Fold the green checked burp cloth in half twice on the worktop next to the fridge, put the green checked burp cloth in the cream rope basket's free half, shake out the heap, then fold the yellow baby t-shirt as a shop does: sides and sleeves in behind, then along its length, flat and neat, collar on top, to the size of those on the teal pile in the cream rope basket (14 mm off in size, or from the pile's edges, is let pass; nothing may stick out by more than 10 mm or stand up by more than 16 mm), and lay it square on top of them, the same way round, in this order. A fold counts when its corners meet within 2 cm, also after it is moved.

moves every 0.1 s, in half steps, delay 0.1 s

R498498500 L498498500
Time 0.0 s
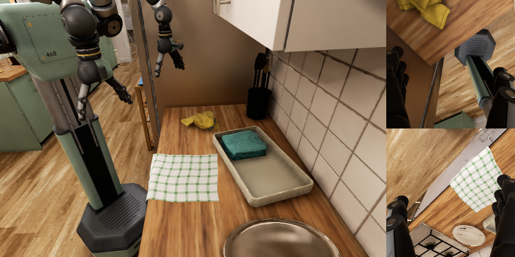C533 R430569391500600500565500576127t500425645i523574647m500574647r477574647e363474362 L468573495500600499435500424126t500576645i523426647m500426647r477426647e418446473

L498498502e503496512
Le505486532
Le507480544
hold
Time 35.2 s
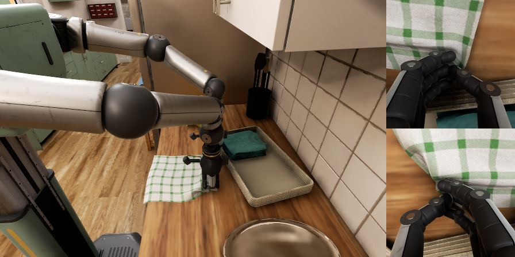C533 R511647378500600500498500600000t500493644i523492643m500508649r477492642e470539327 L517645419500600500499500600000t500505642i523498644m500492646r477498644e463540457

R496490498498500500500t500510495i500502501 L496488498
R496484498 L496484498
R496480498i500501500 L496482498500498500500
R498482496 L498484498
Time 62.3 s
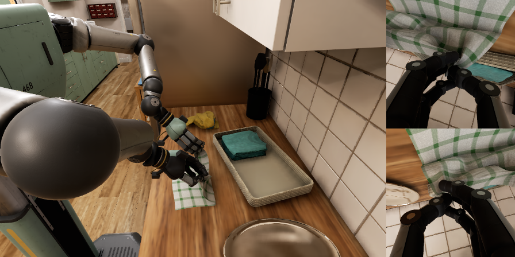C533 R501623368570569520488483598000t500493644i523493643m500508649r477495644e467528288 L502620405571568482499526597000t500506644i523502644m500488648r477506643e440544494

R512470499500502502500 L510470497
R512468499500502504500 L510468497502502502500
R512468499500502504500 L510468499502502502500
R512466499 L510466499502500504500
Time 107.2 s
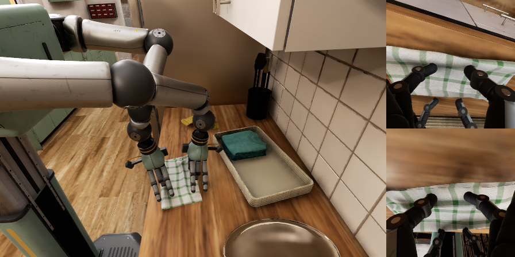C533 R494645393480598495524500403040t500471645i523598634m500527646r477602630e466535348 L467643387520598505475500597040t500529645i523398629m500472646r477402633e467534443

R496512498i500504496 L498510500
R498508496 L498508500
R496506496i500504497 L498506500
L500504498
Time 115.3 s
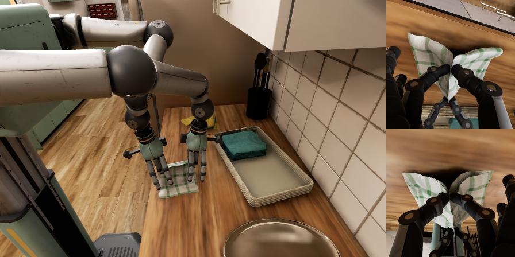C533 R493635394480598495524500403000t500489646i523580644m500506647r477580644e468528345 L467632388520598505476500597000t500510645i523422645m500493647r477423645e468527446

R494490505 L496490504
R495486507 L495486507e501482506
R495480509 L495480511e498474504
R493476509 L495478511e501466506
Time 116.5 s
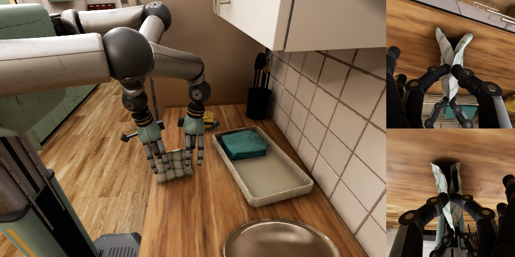C533 R491622402480598495524500403000t500489646i523580644m500506647r477580644e467521349 L465619395520598505476500597000t500510645i523422645m500493647r477423645e467514451

R495480507 L495480509e495478513
R494484505 L496484504500498500500e496474502
R494490503 L498488502e498476496
R496494500 L496494502e498480496
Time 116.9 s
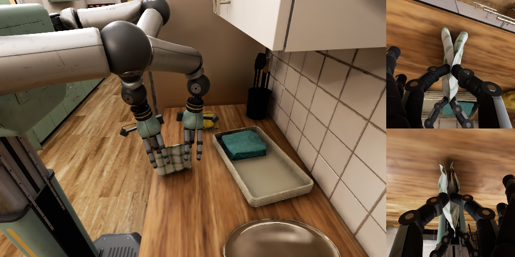C533 R490618405480598495524500403000t500489646i523580644m500506647r477580644e466518351 L465616397520598505475500597000t500510645i523422645m500493647r477423645e466509453

R498496498
L498498498
hold
L498498498
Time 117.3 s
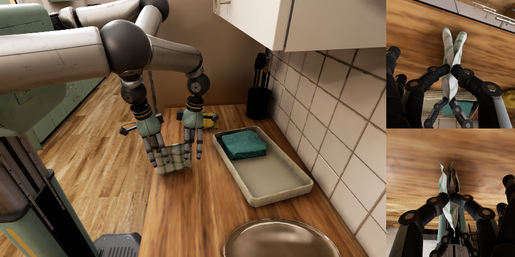C533 R491618405480598495524500403000t500489646i523580644m500506647r477580644e466518351 L465615398520598505475500597000t500510645i523422645m500493647r477423645e465506453

hold
hold
hold
hold
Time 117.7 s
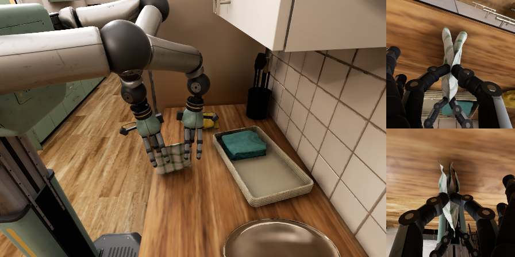C533 R491618405480598495524500403000t500489646i523580644m500506647r477580644e466518351 L465615398520598505475500597000t500510645i523422645m500493647r477423645e465506453

hold
hold
hold
hold
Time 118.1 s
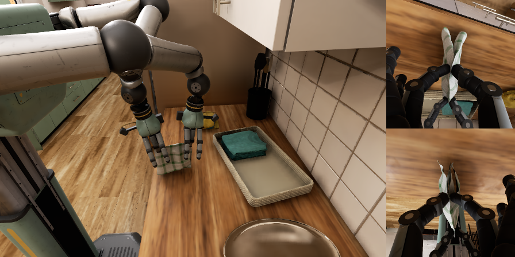C533 R491618405480598495524500403000t500489646i523580644m500506647r477580644e466518351 L465615398520598505475500597000t500510645i523422645m500493647r477423645e465506453

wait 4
R496500496 L498500496
R497504494 L499504494
R499508492 L499508492
R499510488 L499510490
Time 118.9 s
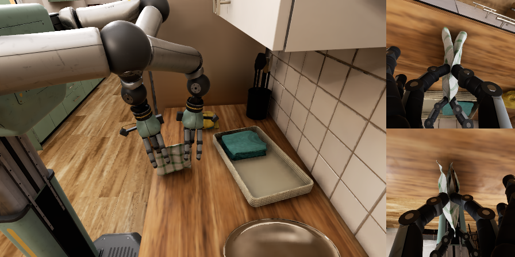C533 R491618404480598495524500403000t500489646i523580644m500506647r477580644e466518351 L465616397520598505475500597000t500510645i523422645m500493647r477423645e466506452

R500514486 L501514488
R500516482 L500516484500500498500
R502516480 L502516480
R502514478 L502516478
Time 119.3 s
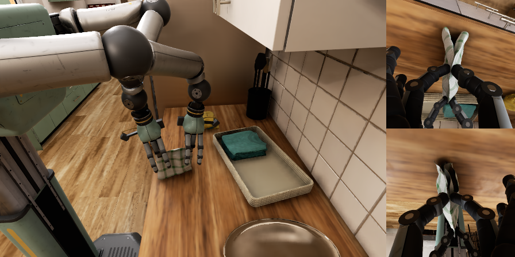C533 R491622401480598495524500403000t500489646i523580644m500506647r477580644e467520349 L465619395520598505475500597000t500510645i523422645m500493647r477423645e467509450

R501514476 L502514478
R503512475 L503512475
R503510474 L505510473
R503510474 L503510474
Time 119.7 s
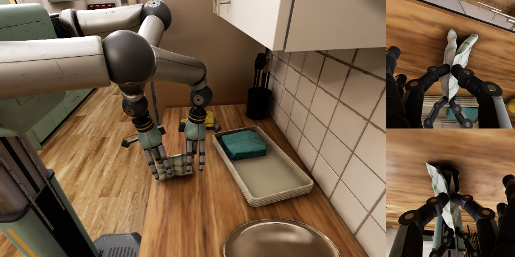C533 R492625397480598495524500403000t500489646i523580644m500506647r477580644e468522345 L467623390520598505475500597000t500510645i523422645m500493647r477423645e468512445

R503508474 L503510474
R505508473 L503510474
R505510473 L503510475
R503514475 L503512475e501506476
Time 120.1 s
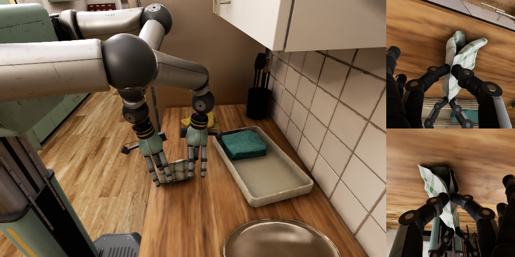C533 R494628391480598495524500403000t500489646i523580644m500506647r477580644e469522341 L468625384520598505475500597000t500510645i523422645m500493647r477423645e468515440

R502514478 L503514475
R502514478 L504514477
R502514478 L502516480
R502516478 L504516479
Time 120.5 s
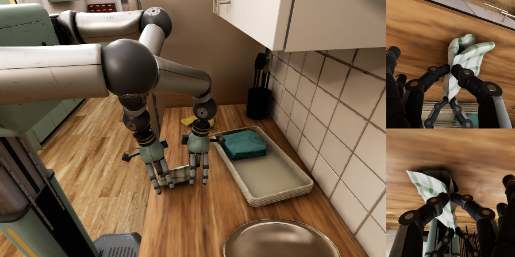C533 R495631386480598495524500403000t500489646i523580644m500506647r477580644e470524337 L469628379520598505475500597000t500510645i523422645m500493647r477423645e468517434

R504518477 L504518479
R504518477 L502518480
R504516479 L502516478500502498500
R502516480 L502518480
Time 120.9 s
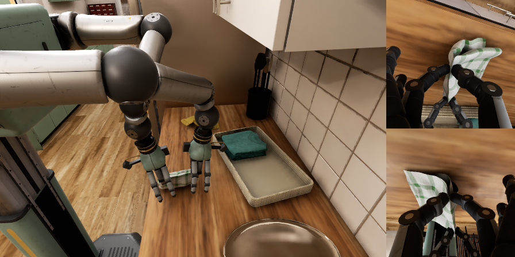C533 R496635382480598495524500403000t500489646i523580644m500506647r477580644e471526335 L470633375520598505475500597000t500510645i523422645m500493647r477423645e468521430

R502516482 L502518482
R502518482 L504518481
R502518482 L504518481
R502518480 L502518482
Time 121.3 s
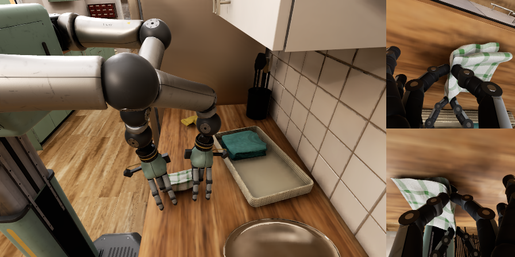C533 R497639378480598495524500403000t500489646i523580644m500506647r477580644e471528332 L471637371521598505476500597000t500510645i523422645m500493647r477423645e468524425

R502516482 L502516482
R502516484 L500516484
R501514488 L500514486
R499510490 L501510490
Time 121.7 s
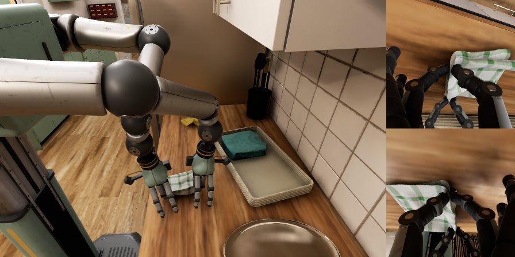C533 R498643374480598495524500403000t500489646i523580644m500506647r477580644e471530331 L472641367521598506476500597000t500510645i523422645m500493647r477423645e467528422

R499506492 L499506494
R500504496 L498504496
hold
hold
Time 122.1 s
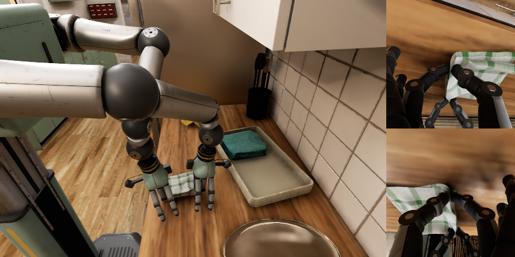C533 R499645372480598495524500403000t500489646i523580644m500506647r477580644e471532330 L473643365521598505476500597000t500510645i523422645m500493647r477423645e467529420

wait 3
L498498502
R496496500
hold
hold
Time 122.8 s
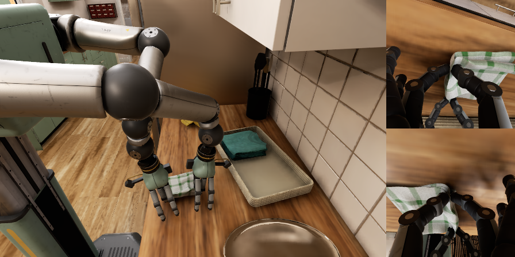C533 R498645373480598495524500403000t500489646i523580644m500506647r477580644e471532330 L473642366521598505476500597000t500510645i523422645m500493647r477423645e467529420

hold
R498500498t500506497i500502499m500492496r500503499 L498498498t500490495i500498499m500517491r500497499
R498498496502500500500t500496499i500511494m500504499r500511494 L500498498t500501498i500488494m500503496r500491496
R498498496t500486499i500517490m500517499r500516490 L500498496t500515500i500484491m500485499r500483491
R500498496t500482500i500516489m500521500r500516490 L499498494t500519500i500481488m500479500r500480488
R499498494t500484500i500512491m500518500r500513491 L499498494500500502500t500519501i500485489m500478501r500484489
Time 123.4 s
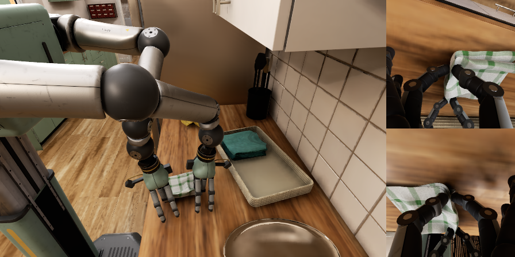C533 R498645372480598496524501403007t500486645i523589639m500510646r477589639e471531329 L473642365521598505476500597003t500512644i523413640m500492645r477415641e467529420

R499498494t500491500r500509493 L500498496t500511501i500490492m500488501r500490492
R499496494r500504496 L498498496t500505500m500496500
R497496494 L497498494i500497498r500496496
R497496492i500504496 L499498494
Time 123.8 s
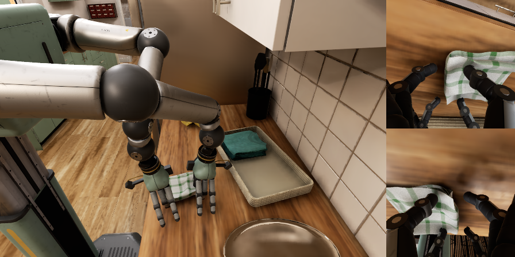C533 R499645371480598496524501403039t500471645i523598633m500527646r477602630e471531328 L473642364520598505476499597039t500529645i523399630m500472647r477401632e467530419

R499498492 L501498492r500497498
R499498492 L501496492498498500500e499494494
R499496492i500502498 L499496492r500496497
R499496492 L499496492r500498498
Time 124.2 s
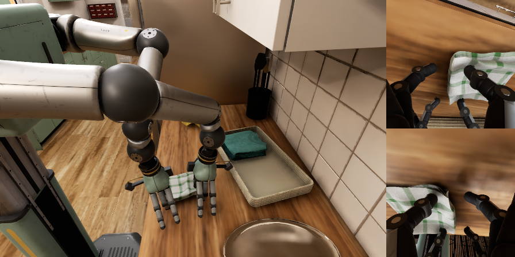C533 R499645369480598496524501403040t500471645i523598633m500528646r477602629e471531327 L474642362520598505475500597039t500529645i523397629m500472646r477399631e466529418

R501494490 L499496492
R501492488i500505495 L501492490
R501490488 L501490488r500498498
R499490490 L501490490r500497497
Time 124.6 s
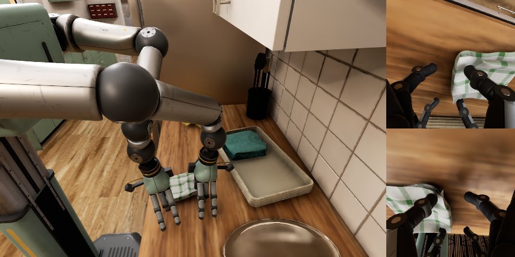C533 R500644367480598496524501403040t500471645i523597634m500528646r477602629e472530325 L474641360519598505475500597039t500529645i523397629m500472646r477400631e466529416

R497488494 L501488494
R498484496 L500486498
R498482498 L498482500
R498478500 L498478500
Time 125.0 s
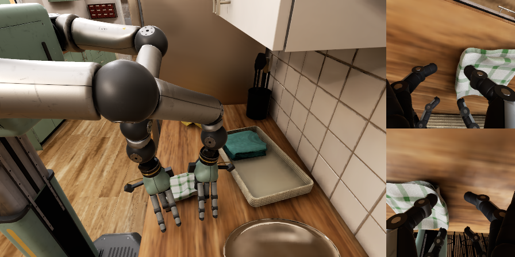C533 R500641365480598496524501403040t500471645i523598633m500528646r477602629e472528323 L475639358519598505475500597039t500529645i523397629m500472646r477400631e466528415

R496474500 L498474500
R496470500 L496472502
R496468502 L496468502
R498464502 L500464502
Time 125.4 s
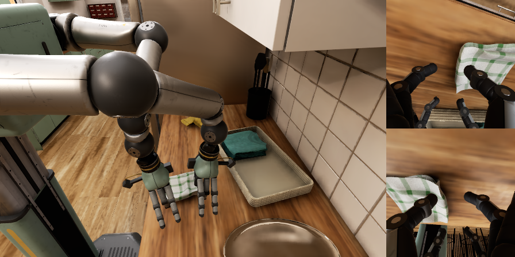C533 R500636365480598496524501403040t500471645i523598633m500528646r477602629e472524321 L474634358520598505475500597039t500529645i523397629m500472646r477400631e466524416

R496466500 L500466502
R498476500 L498478500
hold
hold
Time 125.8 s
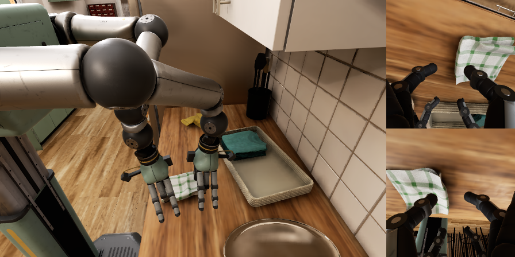C533 R500630365480598496524501403040t500471645i523598633m500528646r477602629e473520319 L475627358520598505475500597039t500529645i523397629m500472646r477400631e467521417

R496500500
L496498502
R496496500500500498500 L495494509500502500500
R496494500 L492488517500504500500
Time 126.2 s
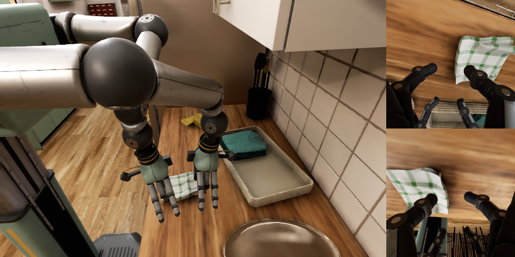C533 R500630365480598496524501403040t500471645i523598633m500528646r477602629e473520319 L474627358519598505475500597039t500529645i523397629m500472646r477400631e467521417

R494494499500500498500 L487482528500506500500
R492492499500500496500 L484476540500508500500e504472536
R492490499502500496500 L480468553500512502500e505466550
R489488495502500496500 L477462563500514502500
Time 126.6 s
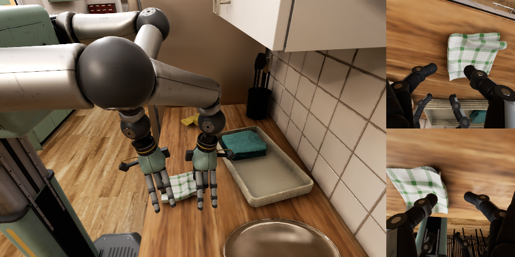C533 R499629365482598496524500403040t500471645i523598633m500528646r477602629e473520317 L472624365520598504481500598039t500529645i523397629m500472646r477400631e468517423

R489486495501500494500 L477460567500514502500
R485490496501500494500 L477466569500514502500
R489486495501500494500 L483466568500514502500
R489488493501500494500 L485474568500516504500
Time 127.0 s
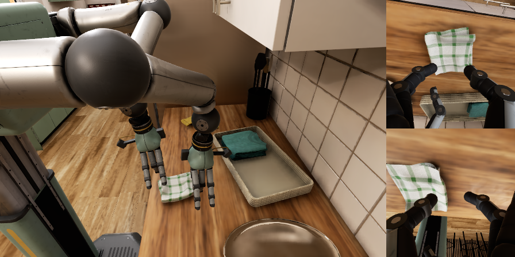C533 R498626364486599497525500403040t500471645i523598633m500528646r477602629e473517313 L468615380519598501492500600039t500529645i523397629m500472646r477400631e468510438

R489490493501500494500 L489482568500520504500e484478576
R489490493501500494500 L495486567502522504500
R489490491501500494500 L497488565502524504500
R489490491501500494500 L497490565503526506500
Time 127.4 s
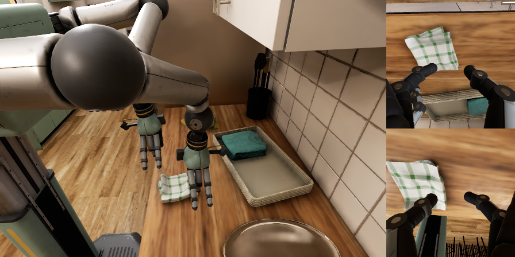C533 R496624362491600498524500403040t500471645i523598633m500528646r477602629e472515308 L466612394516599500507499600039t500529645i523397629m500472646r477400631e465505455

R489492491 L497492567503526506500
R489494493502500496500 L497492567502526504500
R489494491501500494500 L499492564502528504500
R489494491501500494500 L499492563503528506500e463490562
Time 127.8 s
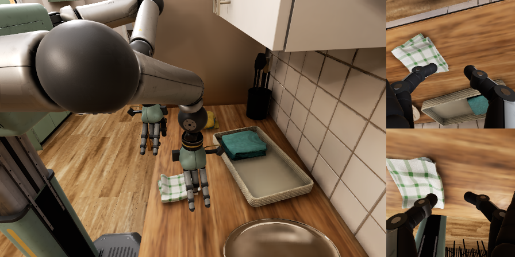C533 R494623361495600499525500403040t500471645i523598633m500528646r477602629e471514304 L466610409513599498527498596039t500529645i523397629m500472646r477400631e459503472

R489496491501500494500 L501492562503526506500e460488559
R489496489501500494500 L501492562502526504500
R489498489502500496500 L503494562502526504500
R489498489504500498500 L503496562503526506500
